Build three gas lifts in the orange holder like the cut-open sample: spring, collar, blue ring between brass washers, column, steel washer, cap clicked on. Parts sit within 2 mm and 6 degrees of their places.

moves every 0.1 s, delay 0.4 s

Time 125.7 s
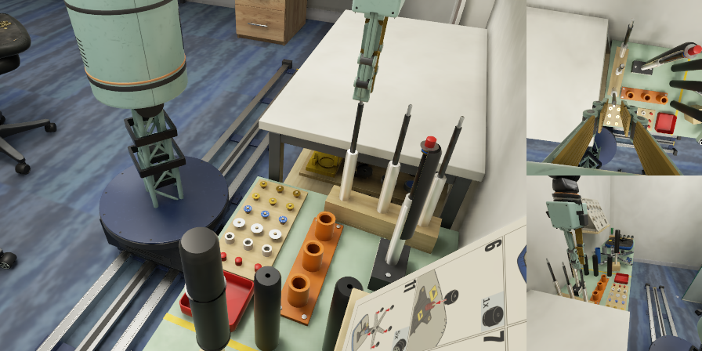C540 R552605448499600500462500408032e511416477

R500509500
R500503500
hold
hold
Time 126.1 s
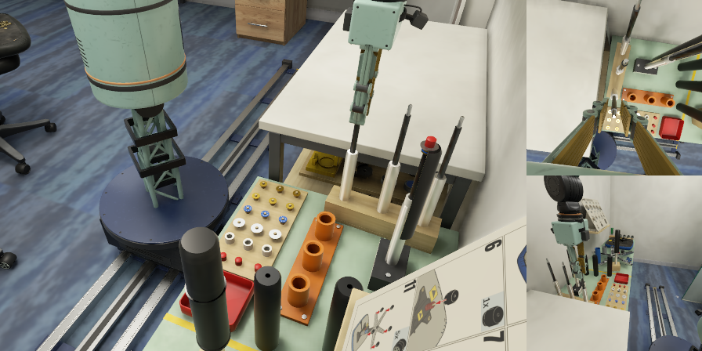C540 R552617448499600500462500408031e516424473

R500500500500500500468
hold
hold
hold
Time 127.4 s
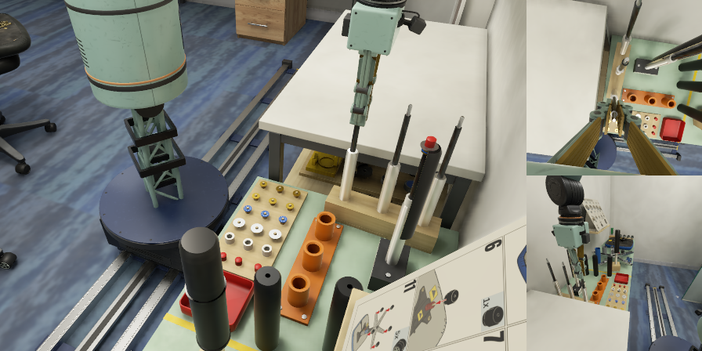C540 R552615448500600500462500408012e515422474

R498482477
R497491463
R496497451
R496500446
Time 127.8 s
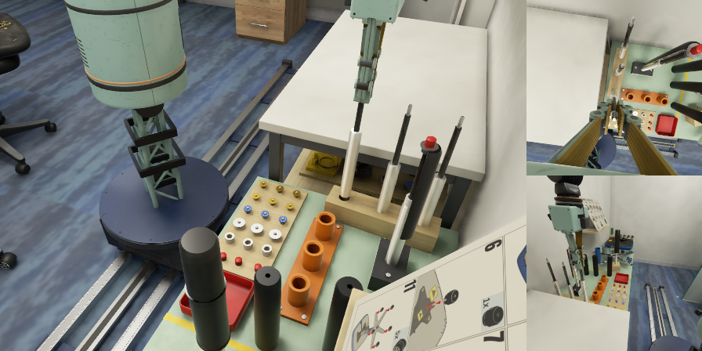C540 R552601446501600500462500408012e507412478

R495501444
R494501444
R491501444
R486501447
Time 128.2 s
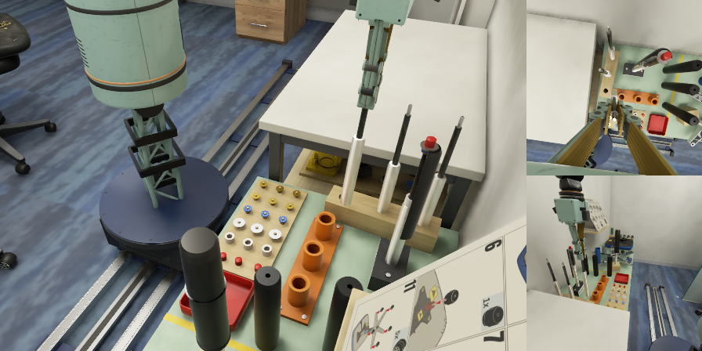C540 R551599428500600502462502408012e502415468

R477501450
R469501455
R461501461
R456501468
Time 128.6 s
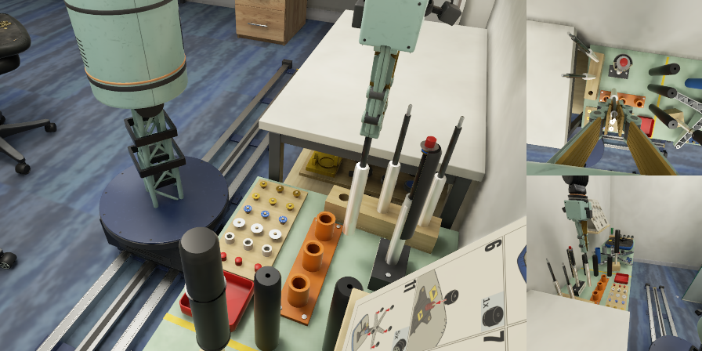C540 R547600405500600502462502408012e497421455

R457500476
R461500482
R472500487
R481500492
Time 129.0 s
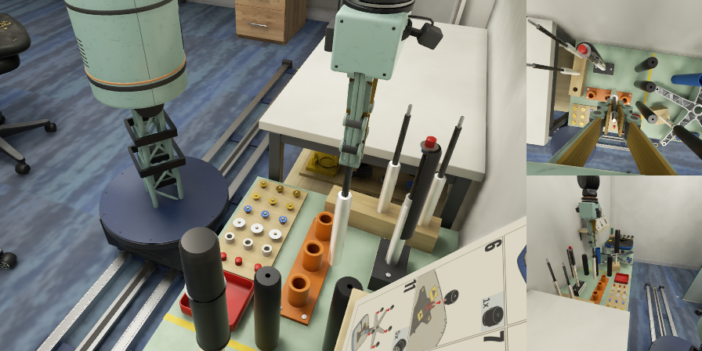C540 R532600387501600501462501408012e487422445

R491499497
R497499499
hold
hold
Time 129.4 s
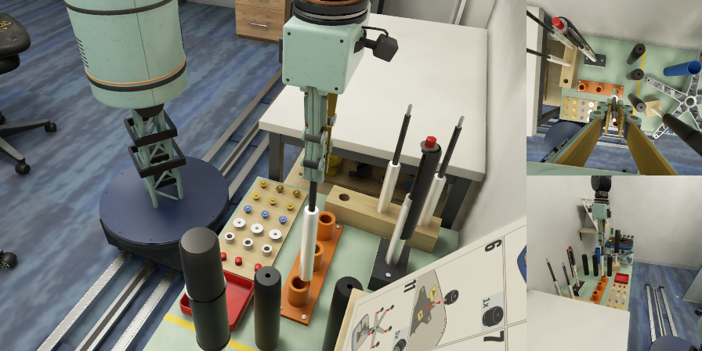C540 R519601381501600501462501408012e479422440

R502505500
R503510500
R503514500
R501513500
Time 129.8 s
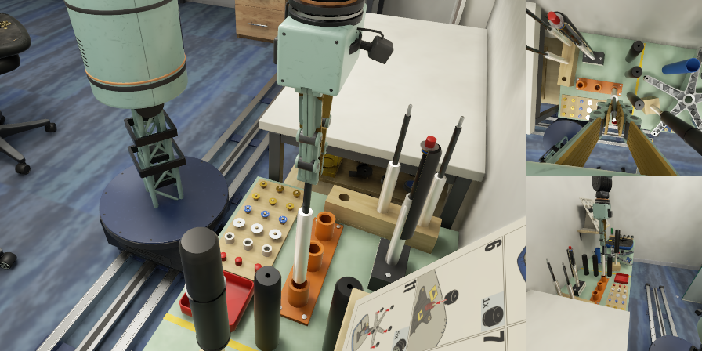C540 R518601381500600500462500408012e479422440

R499517500
R498521501
R497522501
R498520501
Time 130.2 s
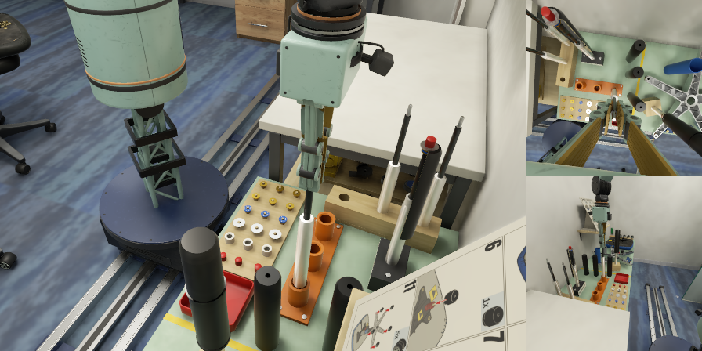C540 R519606381500600500462500408012e481425438

R498516500
R499510500
R500503500
hold
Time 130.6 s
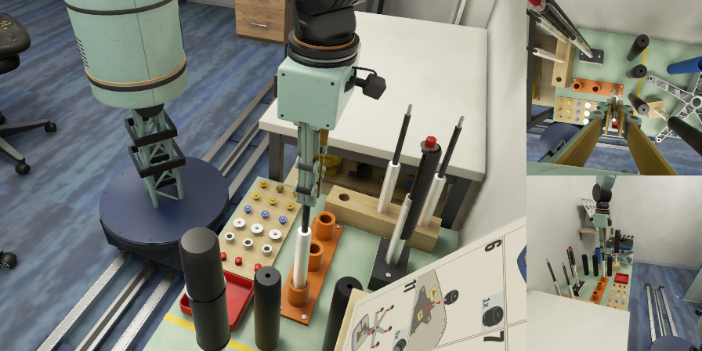C540 R518616381501600500462500408012e483431434

R500499500
hold
R500500500500500500520
hold
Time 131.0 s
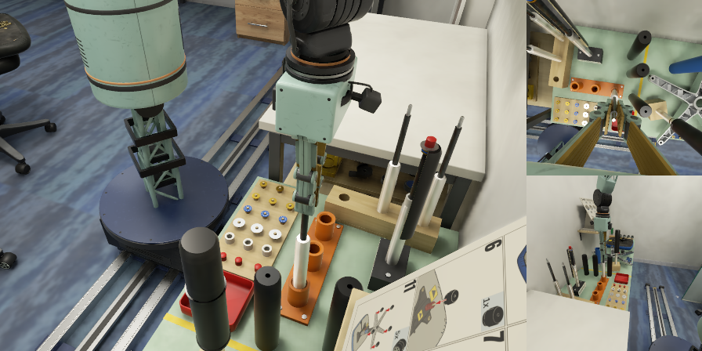C540 R518619381500600500462500408012e484433433

hold
hold
hold
hold
R500499500
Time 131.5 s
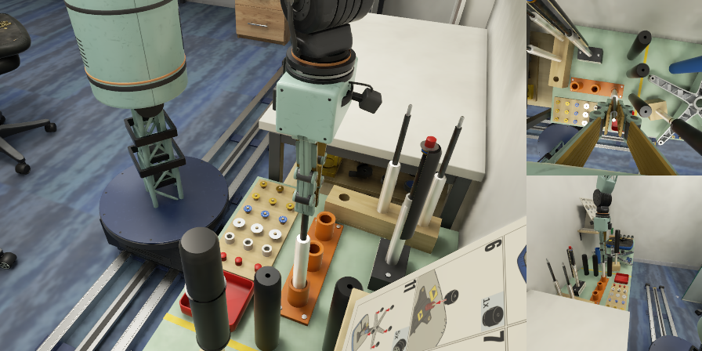C540 R518619381500600500462500408022e484434433

R500491500
R500480500
R499466500
R500457501
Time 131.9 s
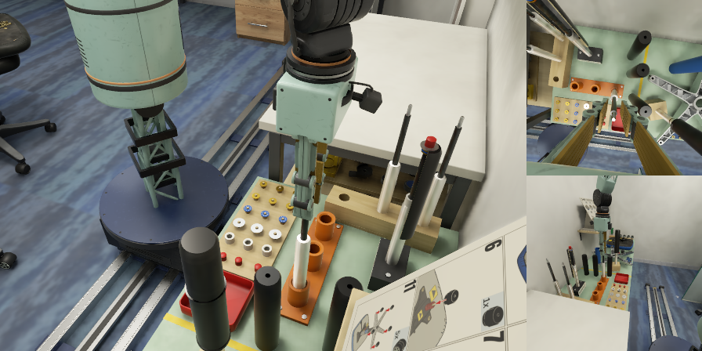C540 R518619381500600500462500408032e484433433

R503454503
R507456507
R518466517
R529478528
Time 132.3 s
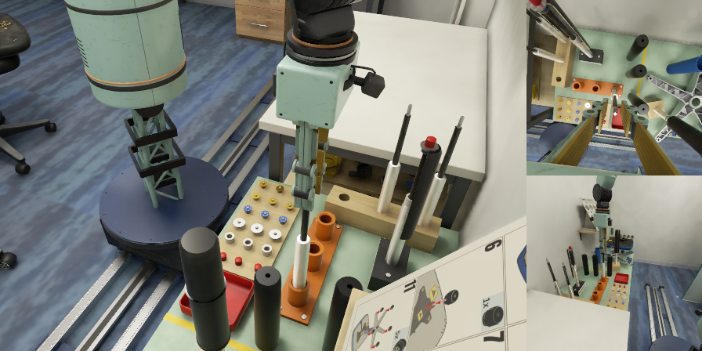C540 R518608381501600500462500408032e481424438

R536491535
R537497537501500501500
R538500538
R539501538
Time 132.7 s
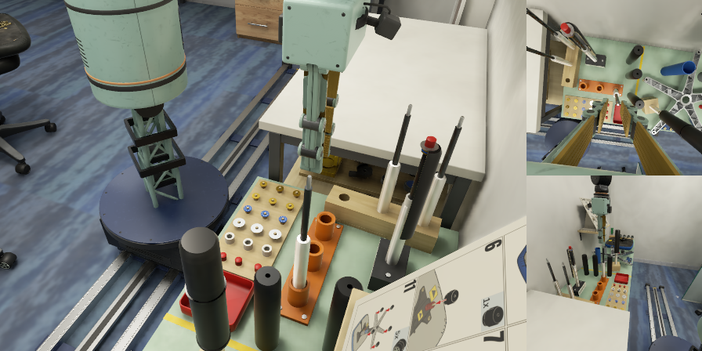C540 R523592386501600499462500408032e481414449

R538501537
R537501537
R537501537
R537501537
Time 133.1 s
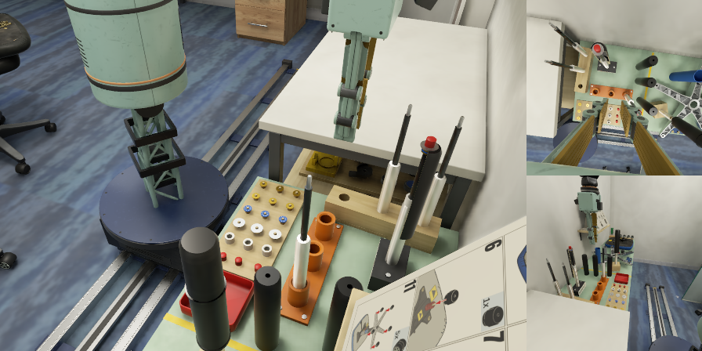C540 R539590402499600499461499408032e492413459

R537502537
R537504537
R534507535
R530510530
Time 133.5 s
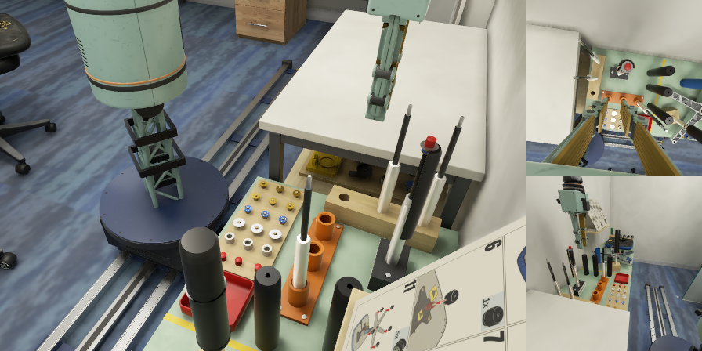C540 R555590418499600499461499408032e502414468

R521512520
R512512511
R504508504
R501503501
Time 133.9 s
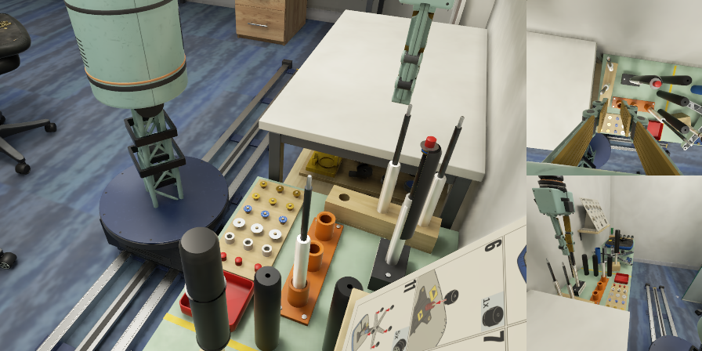C540 R569593433499600499461499408032e511417477

hold
hold
R501509499
R502519498
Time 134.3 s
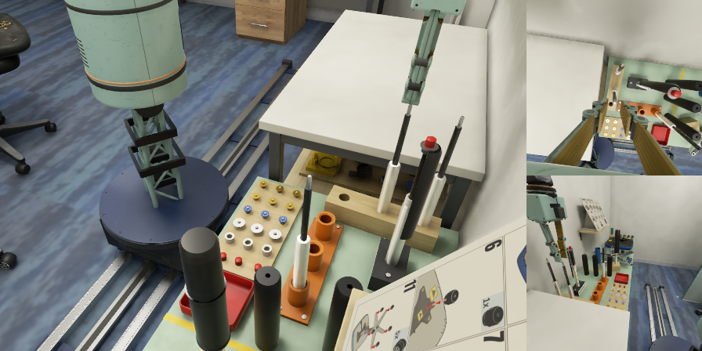C540 R574597437499600500461500408032e514419478

R502531498
R500535499
R499534500
R500529500
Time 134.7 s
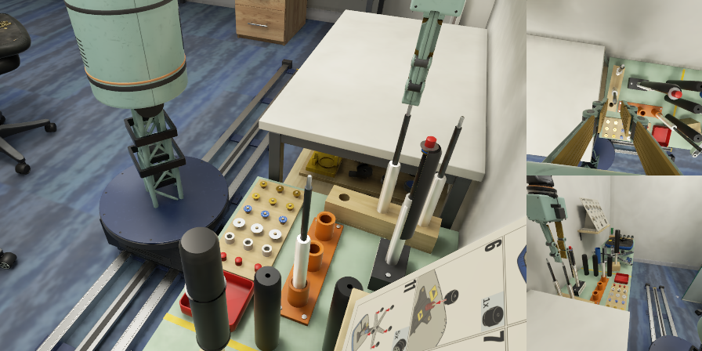C540 R574599437500600500462500408032e516421476

R500521500
R500516500
R500508500
R500502500
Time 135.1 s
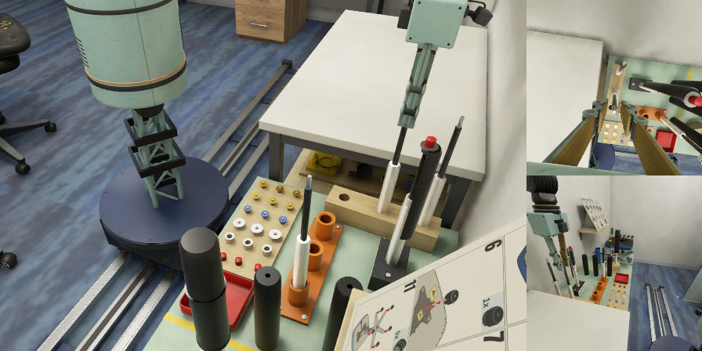C540 R575613437500600501462500408032e521431472

hold
hold
R500500500500500500468
hold
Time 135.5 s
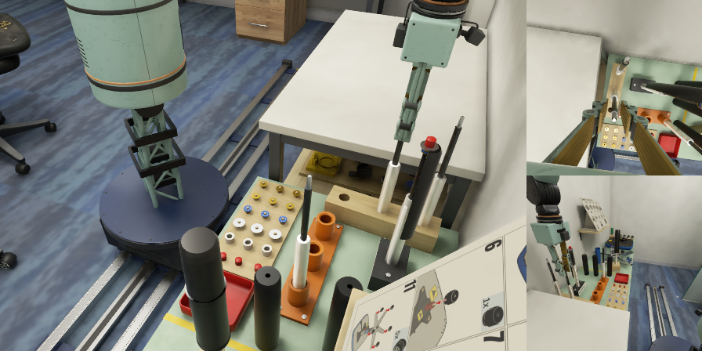C540 R575619437500600500462500408032e523434471

hold
hold
hold
hold
R500499500
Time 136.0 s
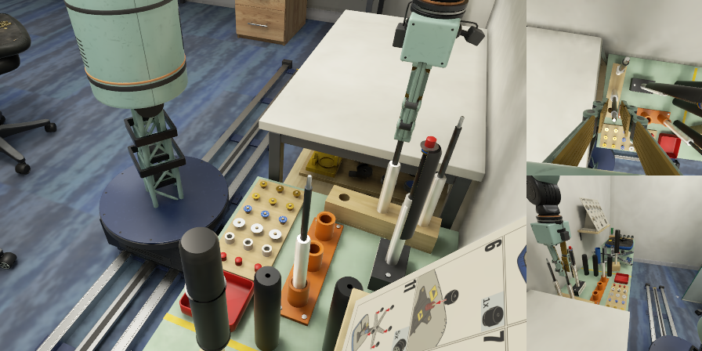C540 R575619437500600500462500408019e523434471

R500492500
R500482500
R500469500
R499460500
R497462499
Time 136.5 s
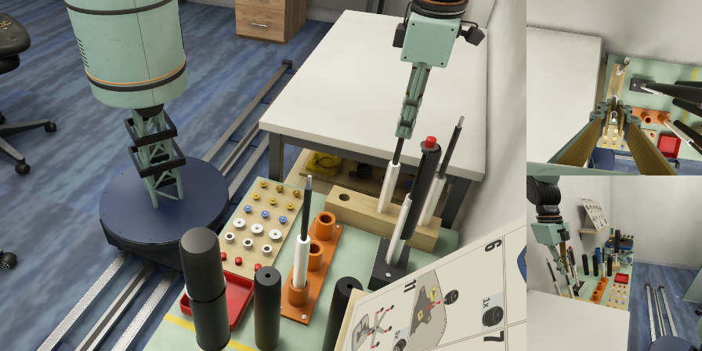C540 R575618437500600500462500408012e523433471

R494469495
R484482487
R472490480
R462497474
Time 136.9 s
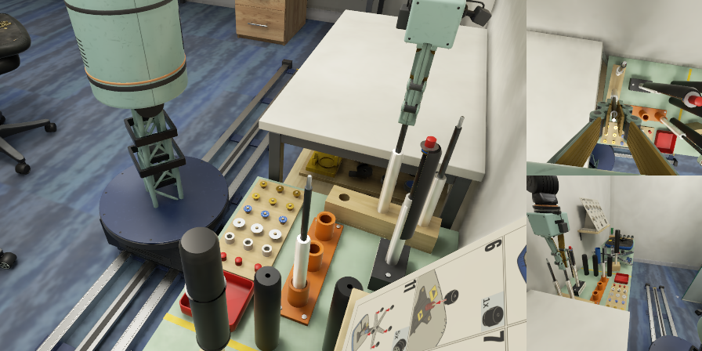C540 R574605437500600500462500408012e517423475

R456499470
R454501468
R455501468
R455501469
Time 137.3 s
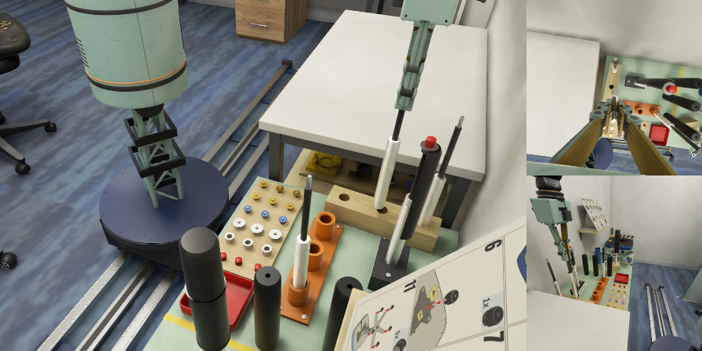C540 R566599430501600500462501408012e509418471

R456501470
R460501473
R466500476
R475500483
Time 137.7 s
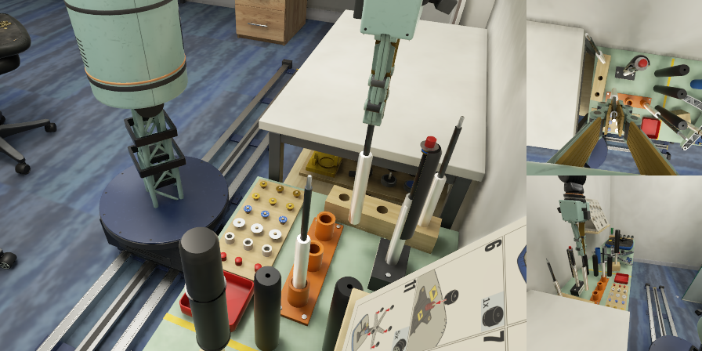C540 R547599417501600501462501408012e497416460

R484500489
R493499495
hold
hold
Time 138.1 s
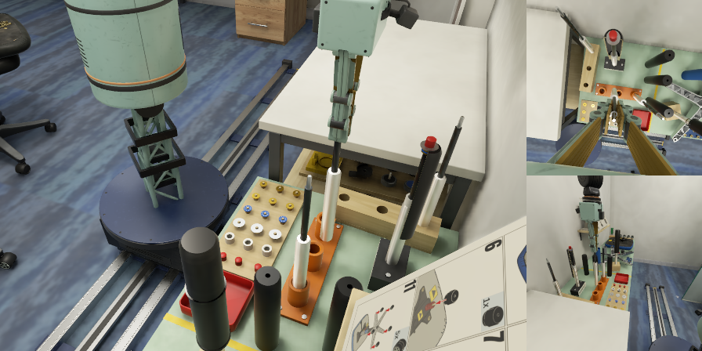C540 R531600406501600501462501408012e489416453

hold
R501505500
R501510500
R501514500
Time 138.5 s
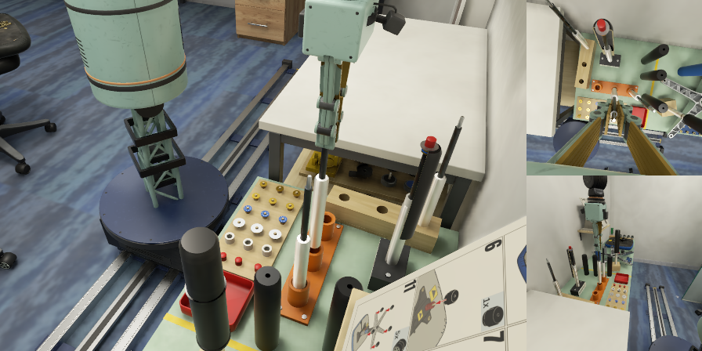C540 R528600404500600500461500408012e488416452

R500514500
R500517500
R499521500
R499521500
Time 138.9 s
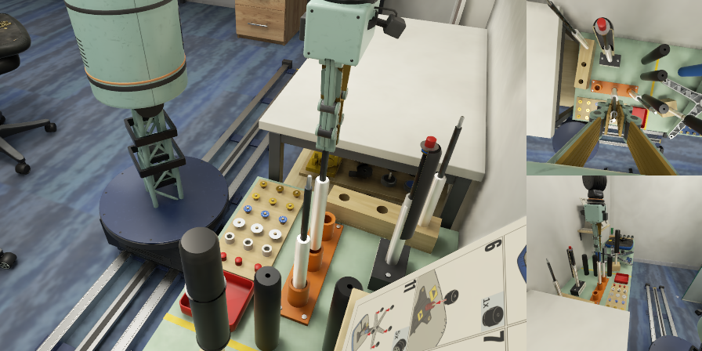C540 R528604404500600500462500408012e490419451

R499520500
R499515501
R500510500
R500504500
